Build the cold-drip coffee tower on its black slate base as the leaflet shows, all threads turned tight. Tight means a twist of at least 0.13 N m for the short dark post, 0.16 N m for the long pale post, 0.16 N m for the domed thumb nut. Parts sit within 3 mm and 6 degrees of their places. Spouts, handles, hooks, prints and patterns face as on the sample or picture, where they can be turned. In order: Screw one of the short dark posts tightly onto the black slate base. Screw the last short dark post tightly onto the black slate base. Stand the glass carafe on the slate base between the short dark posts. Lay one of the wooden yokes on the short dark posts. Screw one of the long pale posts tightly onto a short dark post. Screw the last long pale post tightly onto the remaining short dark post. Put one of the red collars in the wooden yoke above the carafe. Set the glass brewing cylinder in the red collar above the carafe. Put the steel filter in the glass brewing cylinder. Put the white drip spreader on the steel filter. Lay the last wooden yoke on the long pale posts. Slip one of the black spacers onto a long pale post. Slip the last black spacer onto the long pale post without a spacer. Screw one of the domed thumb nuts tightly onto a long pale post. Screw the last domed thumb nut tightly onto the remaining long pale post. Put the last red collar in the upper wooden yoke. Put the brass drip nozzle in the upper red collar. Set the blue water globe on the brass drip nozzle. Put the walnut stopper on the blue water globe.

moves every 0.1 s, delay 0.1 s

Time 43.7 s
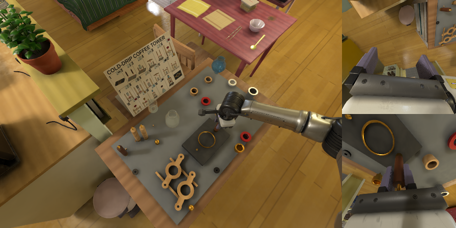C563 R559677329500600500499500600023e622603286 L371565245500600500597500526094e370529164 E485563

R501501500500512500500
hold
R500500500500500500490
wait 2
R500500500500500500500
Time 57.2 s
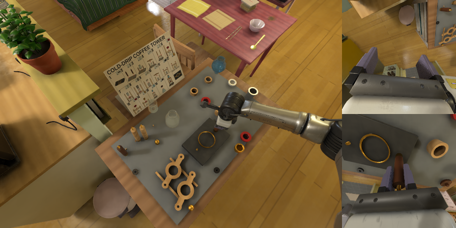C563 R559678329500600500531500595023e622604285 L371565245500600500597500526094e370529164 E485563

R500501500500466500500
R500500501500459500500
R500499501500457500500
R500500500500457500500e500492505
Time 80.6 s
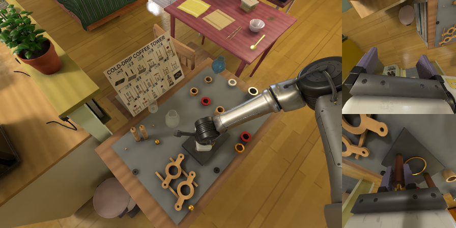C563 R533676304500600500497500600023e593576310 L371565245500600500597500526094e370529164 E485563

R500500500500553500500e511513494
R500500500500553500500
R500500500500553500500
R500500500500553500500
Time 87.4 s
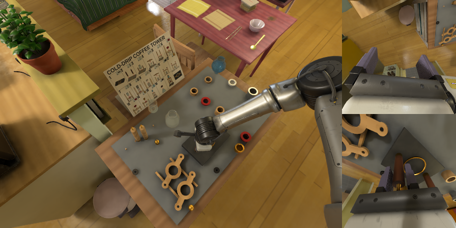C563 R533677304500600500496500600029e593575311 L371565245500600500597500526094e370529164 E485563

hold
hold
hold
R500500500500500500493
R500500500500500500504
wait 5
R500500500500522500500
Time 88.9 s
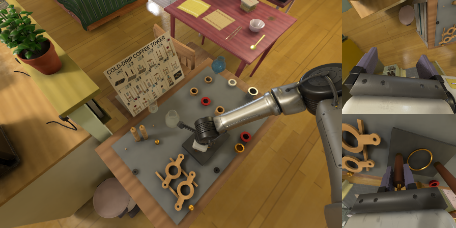C563 R533677304500600500546500589023e597580308 L371565245500600500597500526094e370529164 E485563

R500500500500554500500
R500501500500554500500
R500501500500554500500
R500501500500554500500
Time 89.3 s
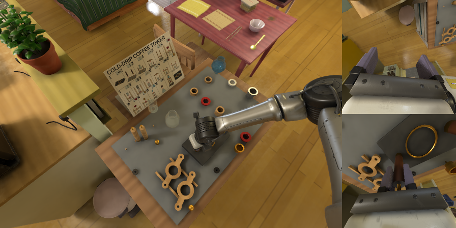C563 R533677304500600500596500529023e602586305 L371565245500600500597500526094e370529164 E485563

R500501500500553500500e507512493
R499500500500553500500
R499500500500554500500
R499500500500554500500
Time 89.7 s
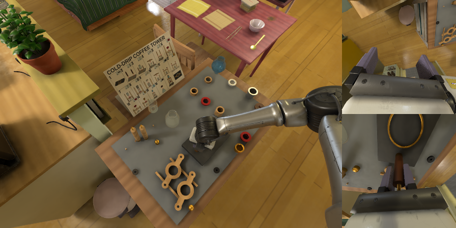C563 R533677304500600500588500453023e605592302 L371565245500600500597500526094e370529164 E485563

R499500500500553500500e504512493
R499501500500553500500
R499501500500554500500
R499501500500554500500
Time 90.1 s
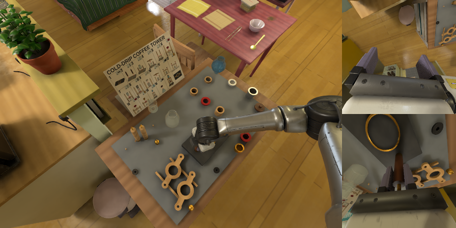C563 R533677304500600500528500404023e608597298 L371565245500600500597500526094e370529164 E485563

R499501500500554500500e502511493
R499501500500554500500
R499500500500553500500
R499500501500553500500
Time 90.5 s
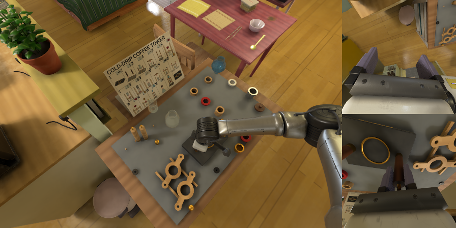C563 R533677304500600500451500413023e609603295 L371565245500600500597500526094e370529164 E485563

R499500501500554500500
R499501501500554500500
R499501501500553500500e501511492
R499500501500553500500
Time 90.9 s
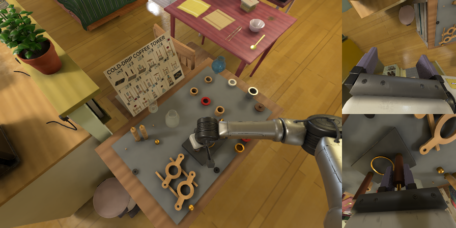C563 R533677304500600500404500474023e611609290 L371565245500600500597500526094e370529164 E485563

R499500501500554500500
R499500501500554500500
R500500501500554500500e500512491
R500500501500553500500
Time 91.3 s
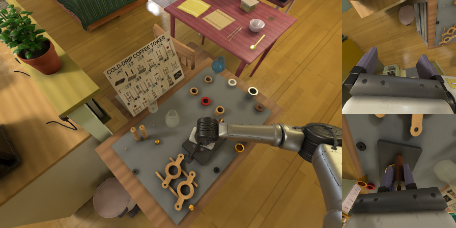C563 R533677304500600500414500550023e611614286 L371566245500600500597500526094e370529164 E485563

R500500501500550500510
R500500501500532500506
hold
hold
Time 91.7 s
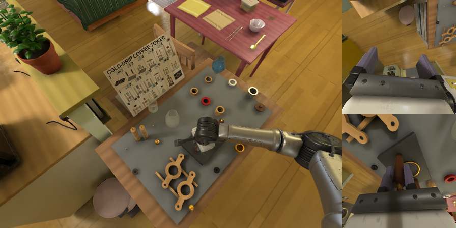C563 R533677304500600500463500593023e611619282 L371565245500600500597500526094e370529164 E485563

R500501499500496500500
R500501499500478500500
R500500500500458500500
R500499501500448500500e500484513
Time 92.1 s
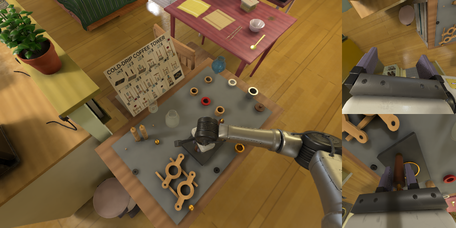C563 R533677304500600500452500588029e611618283 L371565245500600500597500526094e370529164 E485563

R500500500499446500500
R500500500499446500500
R500500499500446500500
R500500500500446500500
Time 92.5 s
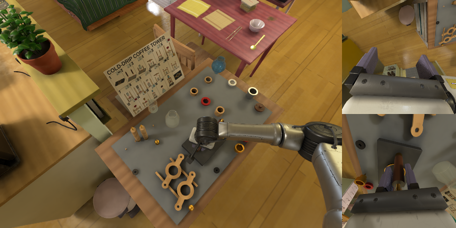C563 R533677304500600500404500529029e611612288 L371566245500600500597500526094e370529164 E485563

R500500500500446500500e499485511
R500500500500446500500
R500500500500447500500
R500500500499447500500
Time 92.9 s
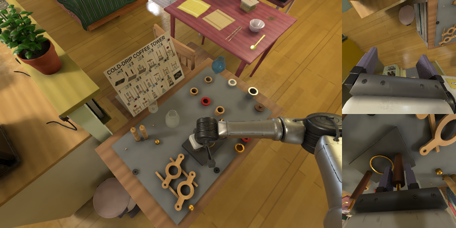C563 R533677304500600500413501451029e610607292 L371565245500600500597500526094e370529164 E485563

R500499500499446500500
R500499500500446501500e497485510
R500500500500446501500
R500500500500446500500
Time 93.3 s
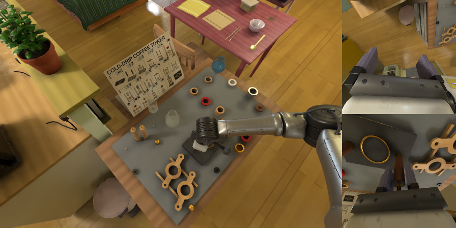C563 R533677304500600500473500404029e609601296 L371565245500600500597500526094e370529164 E485563

R500500500500446500500
R500500500500446500500
R500500500500446500500e493485510
R500500500500446500500
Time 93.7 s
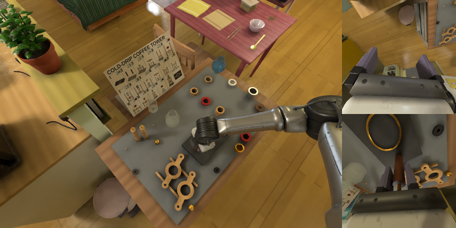C563 R533677304500600500551500414029e607596299 L371565245500600500597500526094e370529164 E485563

R500499500500446500500
R500500500500446500500
R500500500500446500500
R500500500500446500500e490485509
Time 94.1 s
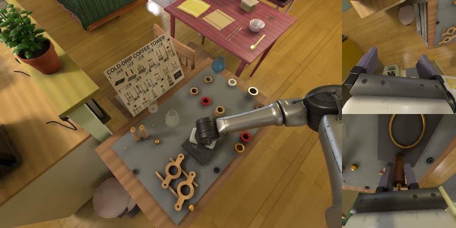C563 R533677304500600500597500476029e604590303 L371565245500600500597500526094e370529164 E485563

R500500500500447500500
R500500500500447500500
R500500500500450499500
R499499500500468500500
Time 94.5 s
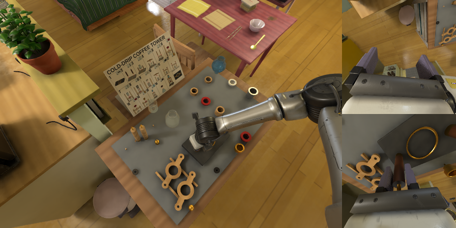C563 R533677304500600500585500552029e600584306 L371565245500600500597500526094e370529164 E485563

R500499500500488500500
R501500500
R500500500500500500488
hold
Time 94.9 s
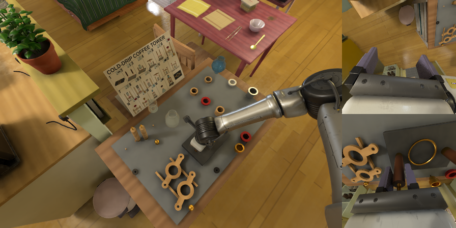C563 R533677304500600500567500574029e599582307 L371565245500600500597500526094e370529164 E485563

hold
hold
hold
hold
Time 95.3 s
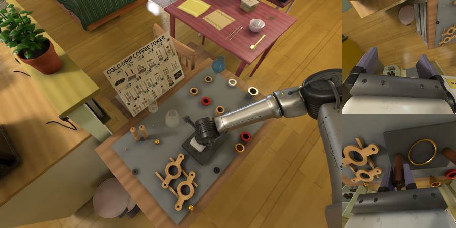C563 R533677304500600500567500574023e599582307 L371565245500600500597500526094e370529164 E485563

hold
R500500500500500500494
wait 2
R500500500500522500500
R500501500500544500500e506510495
R500501500500552500500
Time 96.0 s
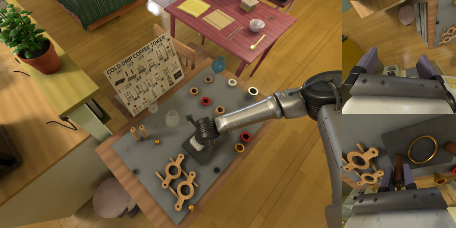C563 R533677304500600500581500558023e600583307 L371565245500600500597500526094e370529164 E485563

R500500500500552500500
R500500500500553500500
R500501500500553500500
R499501500500553500500
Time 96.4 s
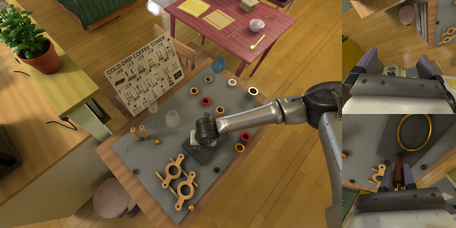C563 R533677304500600500599500485023e603589304 L371565245500600500597500526094e370529164 E485563

R499501500500553500500e506512493
R499501500500552500500
R499501500500553500500
R499501500500553500500
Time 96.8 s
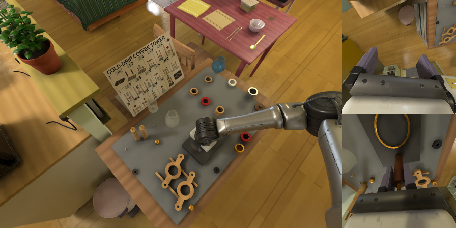C563 R533677304500600500560500420023e606594300 L371565245500600500597500526094e370529164 E485563

R499500500500553500500e504511493
R499500500500553500500
R499501500500552500500
R499501500500552500500
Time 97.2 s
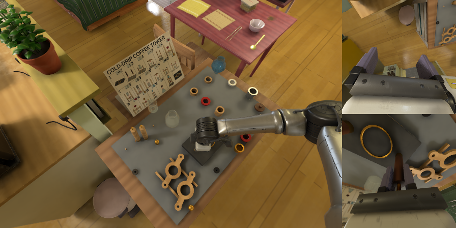C563 R533677304500600500486500401023e608600297 L371565245500600500597500526094e370529164 E485563

R499501500500553500500
R499501500500553500500e503511492
R499500500500553500500
R499500500500553500500
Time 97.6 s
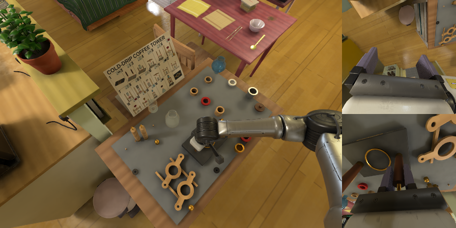C563 R533677304500600500420500439023e610605293 L371565245500600500597500526094e370529164 E485563

R499500500500553500500
R499501501500552500500
R499501501500552500500e501511492
R499501500500553500500
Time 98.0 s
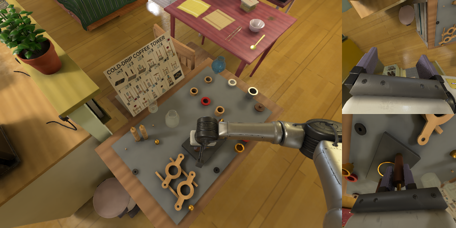C563 R533677304500600500401500513023e611611289 L371565245500600500597500526094e370529164 E485563

R500501500500553500500
R500501500500553500500
R500500500500550500500
R500500501500532500500e499506495
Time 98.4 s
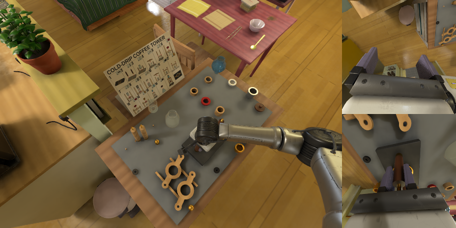C563 R533677304500600500438500578024e611616284 L371565245500600500597500526094e370529164 E485563

hold
hold
R500500500500501500490
hold
hold
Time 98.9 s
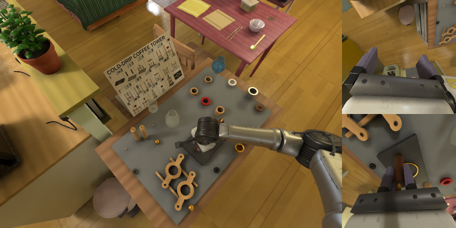C563 R533677304500600500453500588023e611618283 L371565245500600500597500526094e370529164 E485563

R500500500500503500500
R500500500500504500500
R500500500500506500500
R500500500500507499500
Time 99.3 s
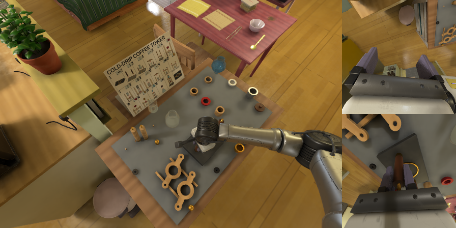C563 R533677304500600500455500589023e611618283 L371565245500600500597500526094e370529164 E485563

hold
R500501500500502500500
hold
hold
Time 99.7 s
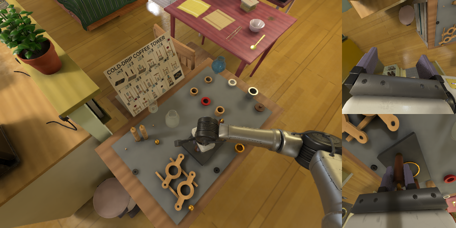C563 R533677304500600500460500592023e611619282 L371565245500600500597500526094e370529164 E485563

R500500500500501500510
hold
hold
hold
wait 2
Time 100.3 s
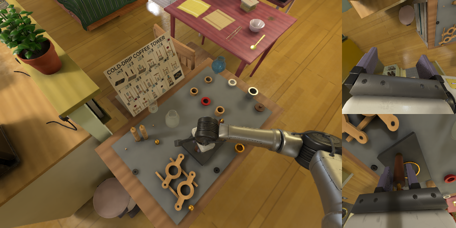C563 R533677304500600500460500592033e611619282 L371565245500600500597500526094e370529164 E485563

R499501500500495500496
R499501500500490500484
R500500500500492500500
hold
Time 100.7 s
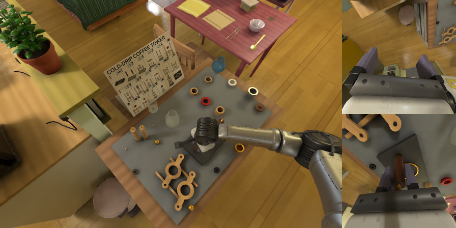C563 R533677304500600500453500588025e611618283 L371565245500600500597500526094e370529164 E485563

hold
R500500501500502500500
R500500501500512500494
R500500501500522500500
